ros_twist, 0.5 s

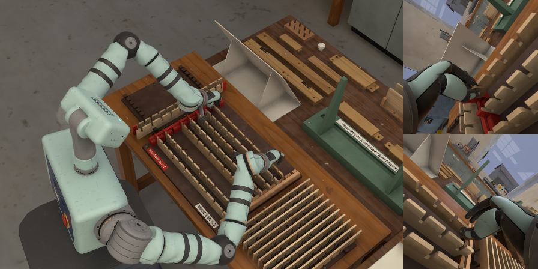R 651 -75 79, 28 8 -96, 95 15 29, 20, tips 13 23 104, 18 55 105, 3 56 105. L 598 269 76, 19 25 -95, -96 -17 -24, 2, tips 13 -30 104, 18 -45 105, 3 -45 105. Base. Camera -51 -904 1585, 28 55 -78, 89 -46 0

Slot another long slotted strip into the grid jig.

right_twist: {linear: {x: 0.007, y: 0.002, z: -0.026}, angular: {x: 0.00, y: 0.00, z: 0.00}}
right_gripper: {position: 0.019}
right_thumb: {thumb_x: 0.000, thumb_y: 0.002, thumb_z: 0.000}
right_index: {index_x: 0.000, index_y: -0.002, index_z: 0.000}
right_middle: {middle_x: 0.000, middle_y: -0.002, middle_z: 0.000}
left_twist: {linear: {x: 0.000, y: 0.000, z: 0.000}, angular: {x: 0.00, y: 0.00, z: 0.00}}
left_gripper: {position: 0.000}
left_thumb: {thumb_x: -0.002, thumb_y: 0.000, thumb_z: -0.001}
left_index: {index_x: 0.000, index_y: 0.000, index_z: 0.000}
left_middle: {middle_x: 0.000, middle_y: 0.000, middle_z: 0.000}
cmd_vel: {linear: {x: 0.000, y: 0.000}, angular: {z: 0.000}}
